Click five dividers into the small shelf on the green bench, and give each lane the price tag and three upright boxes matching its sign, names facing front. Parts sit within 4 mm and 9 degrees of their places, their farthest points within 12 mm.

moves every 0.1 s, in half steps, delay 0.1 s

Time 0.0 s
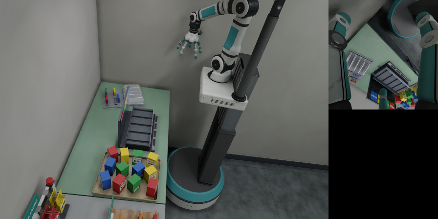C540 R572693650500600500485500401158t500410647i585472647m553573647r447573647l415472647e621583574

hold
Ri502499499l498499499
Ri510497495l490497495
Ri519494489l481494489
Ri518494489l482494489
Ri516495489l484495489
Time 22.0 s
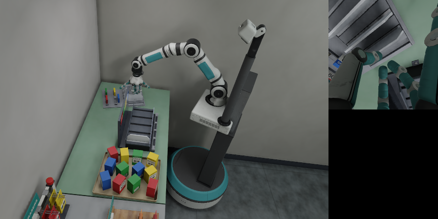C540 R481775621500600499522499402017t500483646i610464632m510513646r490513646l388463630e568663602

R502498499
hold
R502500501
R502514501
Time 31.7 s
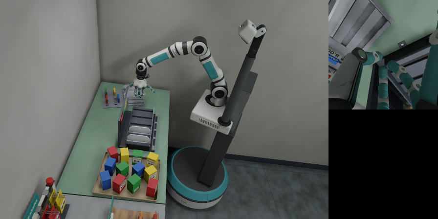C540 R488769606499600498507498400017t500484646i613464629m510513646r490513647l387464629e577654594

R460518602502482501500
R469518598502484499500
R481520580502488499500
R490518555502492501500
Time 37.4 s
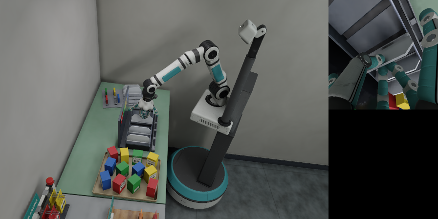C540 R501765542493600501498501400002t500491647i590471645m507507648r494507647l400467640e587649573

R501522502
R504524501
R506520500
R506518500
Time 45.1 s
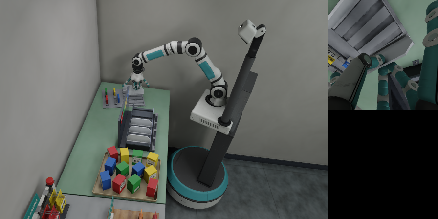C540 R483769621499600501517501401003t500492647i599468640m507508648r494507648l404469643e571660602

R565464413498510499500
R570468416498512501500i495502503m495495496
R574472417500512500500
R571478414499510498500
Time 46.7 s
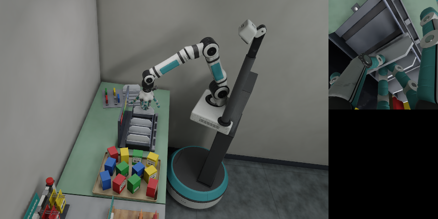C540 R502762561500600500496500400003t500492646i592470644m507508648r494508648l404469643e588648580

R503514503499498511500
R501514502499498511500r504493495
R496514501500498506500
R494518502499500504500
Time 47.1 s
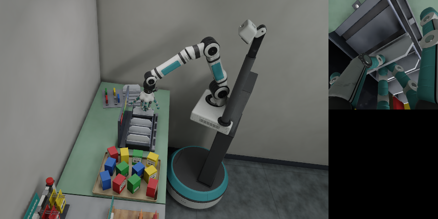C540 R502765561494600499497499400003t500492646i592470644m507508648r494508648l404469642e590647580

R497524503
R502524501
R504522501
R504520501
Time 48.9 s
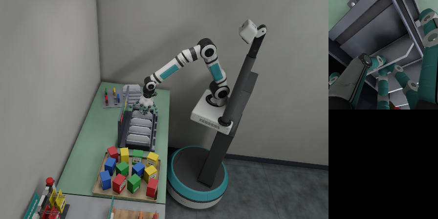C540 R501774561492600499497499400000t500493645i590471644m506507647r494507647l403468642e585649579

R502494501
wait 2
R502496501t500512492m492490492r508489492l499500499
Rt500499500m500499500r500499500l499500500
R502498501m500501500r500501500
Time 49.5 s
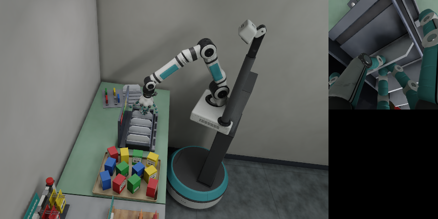C540 R501774561493600499497499400001t500493646i590471645m506508647r494507647l404469642e585649579

R502494501l499499499
R503478503t500500499m500500499r500500499
R505458505500506500500t500499499i502499499m500500499r499500499l499500500
R511436518500522500500t500495500i503499499m502503499r497503499l499500499
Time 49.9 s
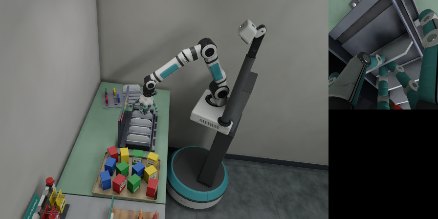C540 R501771562493600499496499400006t500491646i590471645m508510648r493510648l403468642e586649579

R521428538498540499500t500493501i512496494m503504499r497505499l492498494
R531438566496558499500i513496492r498504499l490497493
R533458588495570497500i513496491m501502500
R524478601495576497500i510496492l494498495
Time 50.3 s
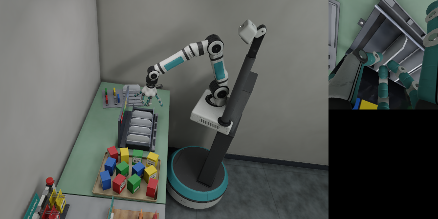C540 R506758572493600499463497407016t500485646i601467639m510513647r490513646l397467638e596644583

R510492603497580497500t500499500i510497492l494498494
R492502600497580497500l494498494
R476504592497580497500l494498495
R461506584497580497500i502499498
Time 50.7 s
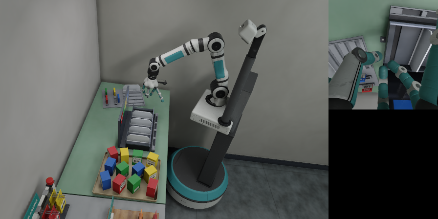C540 R506757593495600499418495443017t500484646i611464630m510513647r490513646l390464631e598643589

R451508578498580499500
R446510573499580498500
R443510572499580498500
R443512572499580498500
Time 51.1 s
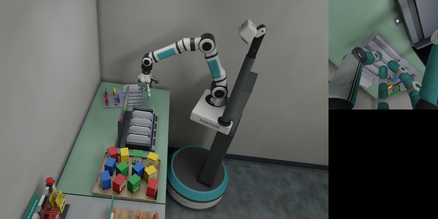C540 R495759609497600500400497499017t500483646i613463629m510513647r490513646l387464629e588648594

R446514573498580501500
R449518577500582500500
R450520582500582500500
R454526590500580500500
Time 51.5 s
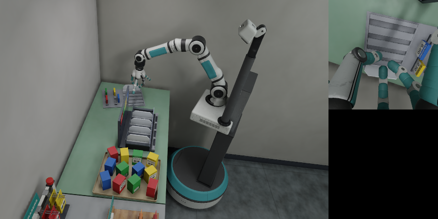C540 R483763625499600500417499555017t500483646i613463629m510513647r490513646l387464629e575656601

R460530594500578500500
R469536596500572500500
R478538591500564500500
R489536572500548500500
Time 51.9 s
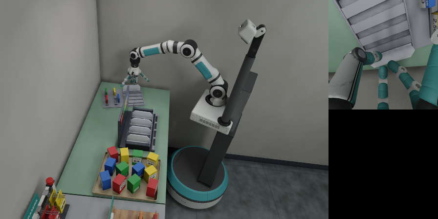C540 R475770645500600500458500591017t500483646i613463629m510513647r490513646l387464629e565668611

R497530549500530500500
R500516523502514501500
hold
R502498499500500500500
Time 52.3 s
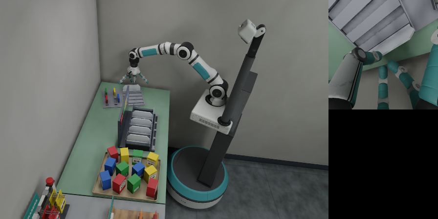C540 R473776654500600501477499597017t500483646i613463629m510513647r490513646l387464629e561676617

hold
R502498501500500500500
R504500501
R504514501501500502500
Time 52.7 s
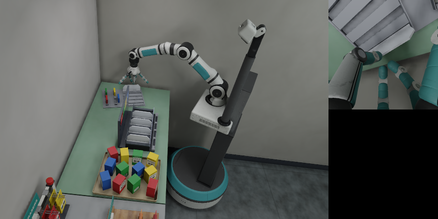C540 R473776654501600501477500597017t500483646i613463629m510513647r490513646l387464629e561676617

R502530501
R502536501
R502532501t500501500m499498500r501499500
R502520501t500504500m497496500r503497500
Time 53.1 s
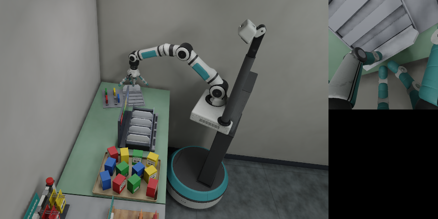C540 R473782654500600501477499597017t500483646i613463629m510513647r490513646l387464629e560678617

R502510501m497496500
Rt500504500m497496499r503496500
Rt500504500m497495499r503496500
Rt500504500m497496500r503496500
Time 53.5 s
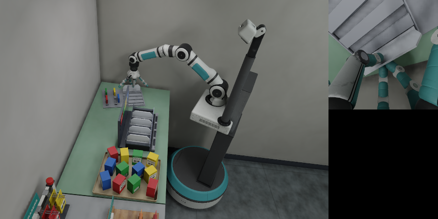C540 R473784654500600501477499597008t500488646i613463629m507509647r493510647l387464629e559679618

Rt500504500m496496500r503496500
Rt500499500m497498501r505494502
Rt500502499m497498498r504495501
Rt500506497i497501503m495495496r504496495l502500501
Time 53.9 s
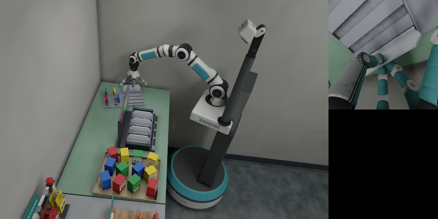C540 R473784654500600501477499597005t500489647i613463629m506507649r493508651l387464629e559679618

Rt500508495i494502505m495494494r506494491l506502505
R504494499t500508496i494502505l506502505
R504478499t500508496i494502505m494494496r506494493l506502505
R503464497i494502505r506494495l506502505
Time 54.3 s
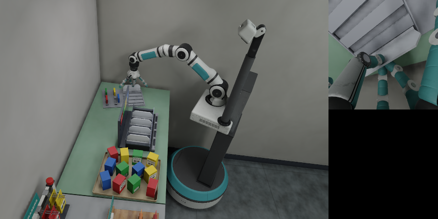C540 R473784654500600501477499597002t500491646i607465634m506506647r494507648l393465634e559679617

R506460484t500507497i494502505l506502505
R511460466498502501500i494502504l506502504
R521460442498506501500i494502504l506502504
R531458425500508500500i494502504l505502503
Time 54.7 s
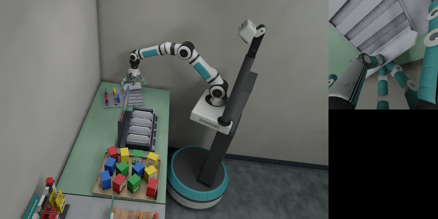C540 R474776649500600500478500598002t500491647i600467639m506507648r493508648l400467639e562674615

R542458413500508500500i493502504l506502503
R552458413500510500500
R562462416500510500500l505502503
R567464419500510500500i497501502l505502503
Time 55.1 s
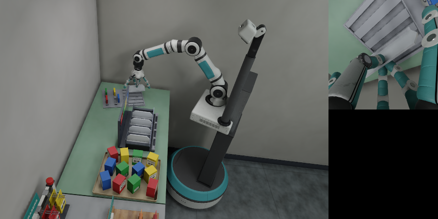C540 R484768631499600501485499599002t500491647i593469643m506507648r493508648l406470643e571661606

R572466422498512499500
R572468424498512499500
R572472424498512499500
R567476419499510498500
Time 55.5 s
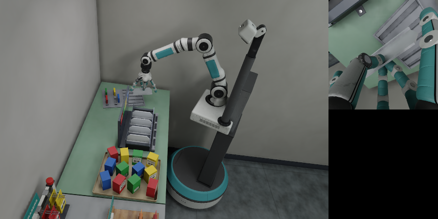C540 R498761614499600501493499600002t500491647i591470645m506507648r493508648l410471645e585650597

R553482408499510498500i501500499m494493495
R535490401500510500500
R508500402498510501500
R487508408498508499500i498501500
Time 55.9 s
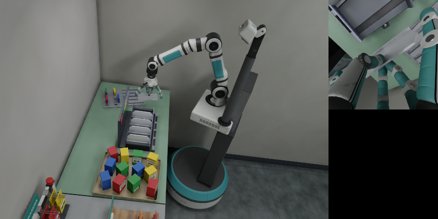C540 R508758594499600501501499600002t500491647i592470644m506507648r493508648l410471645e595644590

R479516431
R483518455500502500500
R492510479
R498502494498502501500
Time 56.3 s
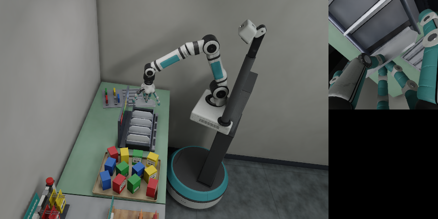C540 R503762581500600501504499600002t500491647i589471645m506507648r493508648l410471645e591646586

hold
hold
R502500501500500506500
R504504501499502511500
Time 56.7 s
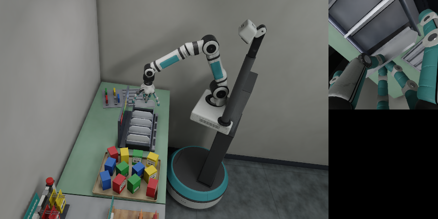C540 R503762580499600500505500600002t500491647i589471644m506507648r493508648l410471645e591646586

R505508503499502511500
R503508503499502511500
R502508501499502511500
R502506501499502511500
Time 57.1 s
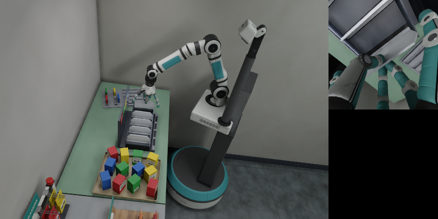C540 R503764581492600500506501600002t500491647i589471644m506507648r493508648l410471645e593645586

R498508501
R494510502
R496516501
R501520502
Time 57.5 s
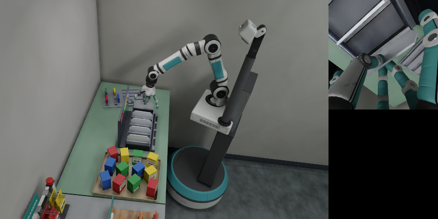C540 R502767581488599499507502600002t500491647i589471644m506507648r493508648l410471645e593645586

R504522501
R506520500
R504518501
R502514501
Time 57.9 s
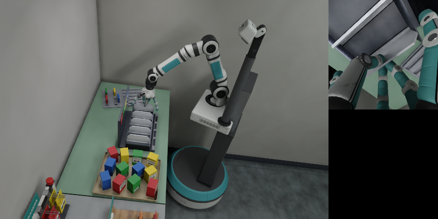C540 R502772581488599499507502600002t500491647i589471644m506507648r493508648l410471645e589647586

hold
hold
hold
R502500501t500512493i503499499m490487491r509489492l497499498
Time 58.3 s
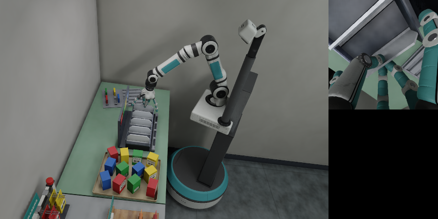C540 R502773581488599499507502600002t500491647i589471644m506507648r493508648l410471645e589647586

R502502501t500520486i504498498m486481484r514483485l496498498
R502510501t500524482i502499499m484479481r516480482l498499499
R504518501i499500501l501500500
R504516501
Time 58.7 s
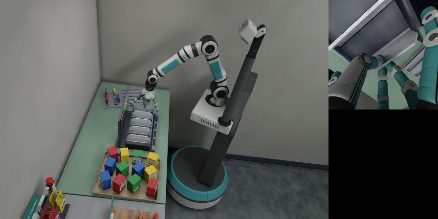C540 R502774581488599499507502600000t500492646i592470643m505506647r494506647l407470644e588647586

R504512501500500500500i498501501m485480482
R502502501i498501501m485481483l501500501
R502494501
R502492501
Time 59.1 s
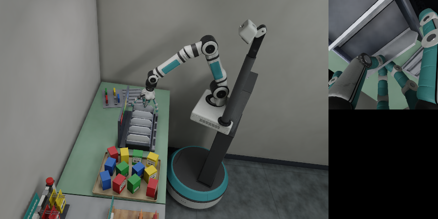C540 R502774581488599499507501600000t500492646i590471645m505506647r494506647l410471645e588647586

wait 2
R502496501t500513492m492489492r508490492
Rt500501500m500499500r500499500
Rt500499500m500501500r500501500
R502494501
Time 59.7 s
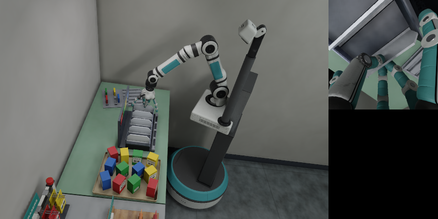C540 R502774581488599499507501600003t500491647i589471645m506507648r493508648l410471645e589647586

R502478501t500500499m500500499r500500499
R505458505501496502500t500502499m499498499r501498499
R519440522501480504500t500499499m501501499r499501499
R529436546503464503500t500494499i507498497m503506499r498505499l493498496
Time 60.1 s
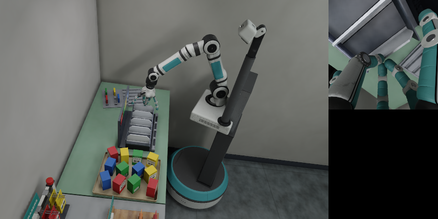C540 R503768581487599499504501600004t500491646i589471645m507507647r492508648l410471645e592646586

R523444575506448507500t500490500i515495491m505509500r496508499l487496492
R504460596507438509500t500489501i517494489m506510500r495509500l484495489
R474480601508432508500t500493501i515495489l485495489
R449496593511428509500i510497492l489496491
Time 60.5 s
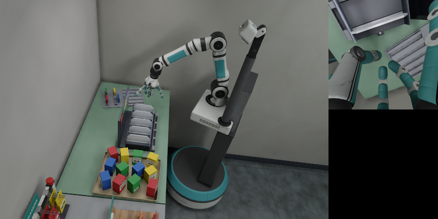C540 R505758598482598497465497594023t500480646i604466637m511515647r488515646l397467637e602642590

R431510579513424511500i506498495l493498494
R420516572514424513500l496499497
R413524562516422514500i502499498
R409528552519422516500l499500499
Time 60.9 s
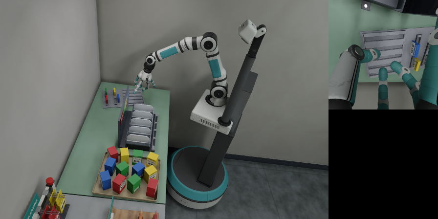C540 R489760614477597495422485561028t500478647i612463630m513518647r487518647l388464630e591646597

R406534543519426516500
R402538538519428516500i502500498
R402544529518434514500l496499496
R405546522516442512500l496499496
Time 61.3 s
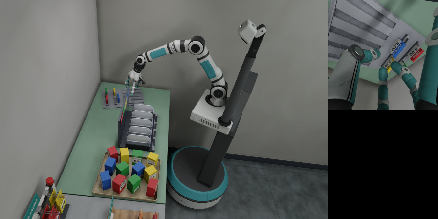C540 R468768623471595493405472510028t500478647i611464631m513518647r487518647l391465633e575657603

R418542510513456511500i503499497
R436536501509470510500l496498496
R464526483506484507500l496498496
R489518470
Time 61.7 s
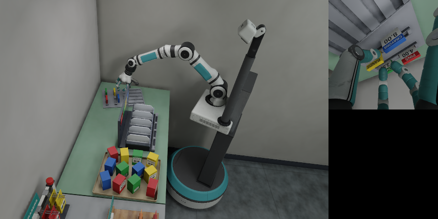C540 R451777625467594492408466480028t500478647i612464630m513518647r487518647l389464631e561671607

R506512463i502499498l498499498
R511510464
R508504477i501499499
hold
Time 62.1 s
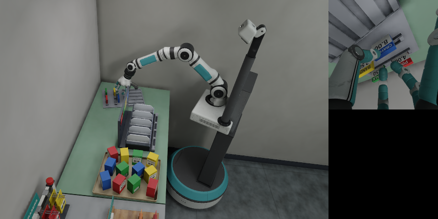C540 R452780618467594492408466479028t500478647i613463629m513518647r487518647l387463629e560672604

hold
hold
R494514500500498500500
R487528499
R489536499
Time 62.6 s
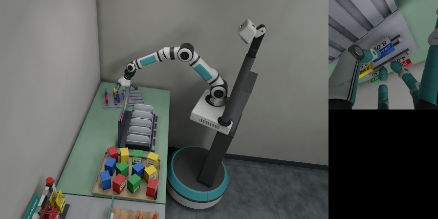C540 R451781617467594492409466478028t500478647i613463629m513518647r487518647l387463629e559673603

R496532501t500502500m499498500r502498500
R500520500498500501500t500505500m497496500r504496500
R502508501t500505500m497496500r504496500
Rt500505500m497496500r504495500
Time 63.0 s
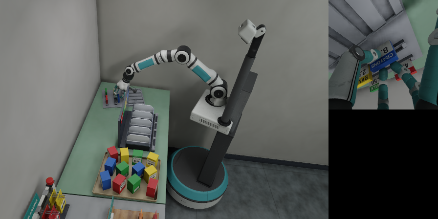C540 R449788617467594492409466478025t500480647i613463629m512517647r488516647l387463629e556677604

Rt500505500m497496500r503495500
Rt500505500m497496500r503495500
Rt500502499m496495499r504494499
Rt500503498m498498498r502497498l501500500
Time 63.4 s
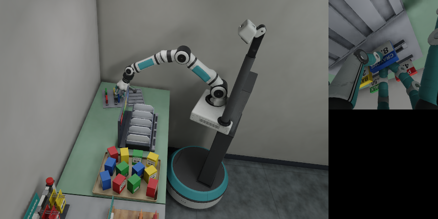C540 R449789617467594491409466478014t500485647i613463629m509513647r492512648l387463629e556677604

Rt500506496i498501502m497496497r503495496l502501502
Rt500509496i494502505m497496497r503495496l506502505
Ri493503506l506502505
R502494499t500508496i494502505l506502505
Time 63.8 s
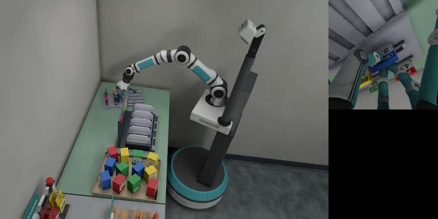C540 R449789617467594491409466478011t500486647i611464631m508511646r493511647l389464631e556677604

R502480501i494502505m498496498l506502505
R500462506i494502505l506502505
R491454519i494502504l506502504
R482452534i494502504r502495497l506502504
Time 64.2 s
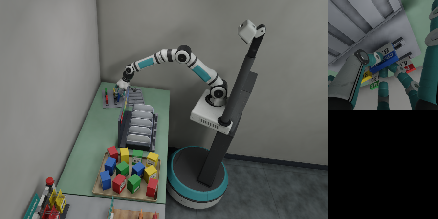C540 R449785618467594491409466478011t500486647i603466637m508511646r493511647l396466637e557676604

R483442544l506502504
R493430543i495502503l507502504
R524424520
R559428494
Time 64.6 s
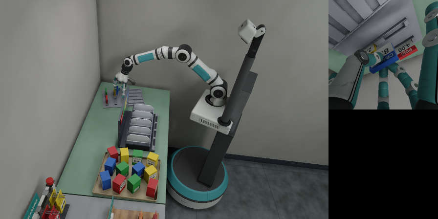C540 R446773626467594491409466478011t500486647i597468641m508511646r493511647l404468642e558675607

R583440471500504500500i496501502m499496498l504502502
R594454457500506500500
R598466448499506498500
R599472445499506498500i497501501l502501501
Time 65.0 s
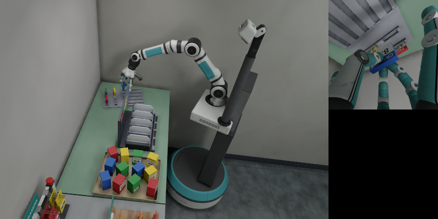C540 R461761621466594492408465481011t500486647i593470644m508511646r493511647l409470644e572659603

R600478443499508498500
R600482441499508498500
R599486439499508498500
R598490442500510500500
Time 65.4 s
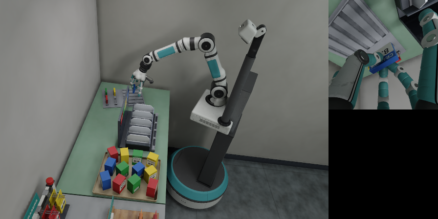C540 R481756609466594494407466486011t500486647i590471645m508511646r493511646l410471645e590647596

R599492439500510500500
R599496439499508498500
R599500437499508498500
R597506438499510498500i499500500r501494498
